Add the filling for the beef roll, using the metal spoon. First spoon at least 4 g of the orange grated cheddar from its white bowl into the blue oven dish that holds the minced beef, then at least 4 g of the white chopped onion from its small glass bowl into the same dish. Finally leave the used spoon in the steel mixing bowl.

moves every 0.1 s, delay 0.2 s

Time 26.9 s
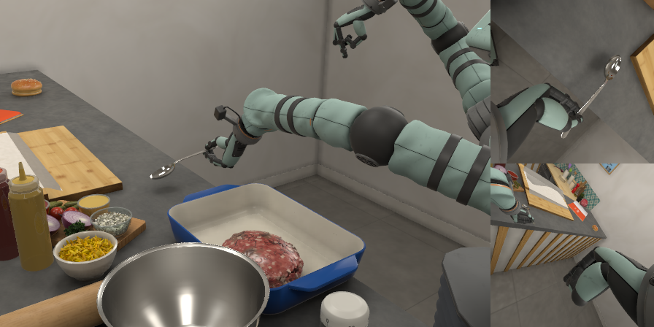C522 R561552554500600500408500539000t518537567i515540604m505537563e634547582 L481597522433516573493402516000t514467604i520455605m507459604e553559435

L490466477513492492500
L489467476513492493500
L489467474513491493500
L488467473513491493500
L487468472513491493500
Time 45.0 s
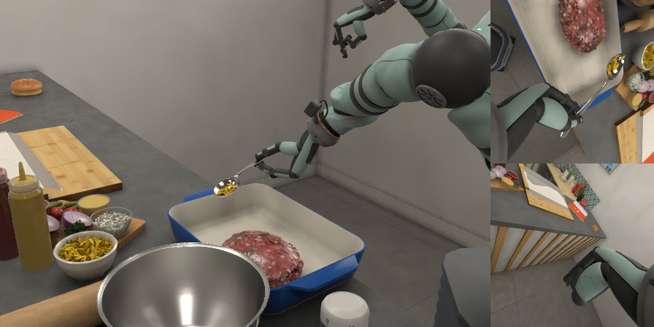C522 R561552554500600500408500539000t518537567i515540604m505537563e634547582 L509587475410517540490402519000t513467604i520456605m506458605e561529399

L499493495516501491500
L498491494516500491500
L497490493515500491500
L497490492515500491500e497512476
L496491491515501491500e498513476
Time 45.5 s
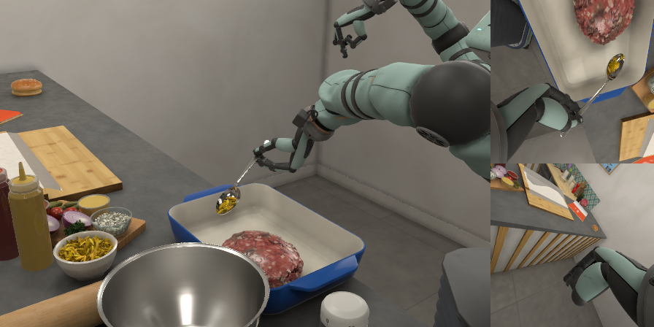C522 R561552554500600500408500539000t518537567i515540604m505537563e634547582 L508583473413520546473404490000t513467604i520456605m506458605e558536385

L495491489515501491500
L494492488515500491500
L493492487515500491500
L493491486516500491500
L493490484516500491500
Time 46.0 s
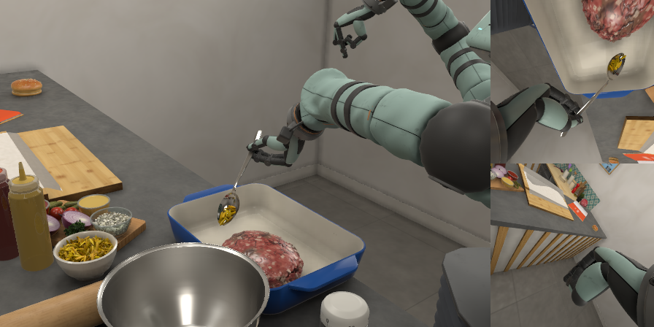C522 R561552554500600500408500539000t518537567i515540604m505537563e634547582 L505580469417521551458416466000t513467604i520456605m506458605e557542374

L492489483515500491500
L491489483515501491500
L490490483516501491500
L490491482516500491500
L490492481515500491500
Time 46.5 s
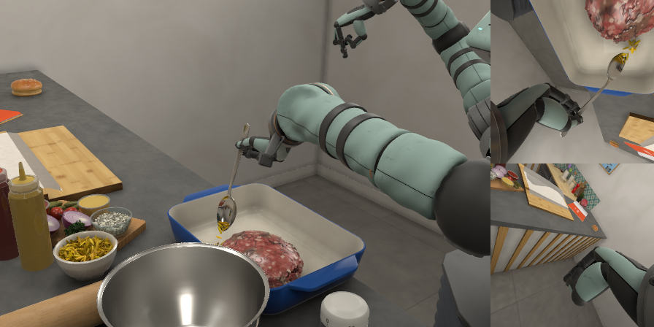C522 R561552554500600500408500539000t518537567i515540604m505537563e634547582 L499574459421519558443441443000t513467604i520456605m506458605e558555360

L490494481515500491500
L491494482514500492500
L494488487511500494500
L497482493506500497500
L500474500501500500500
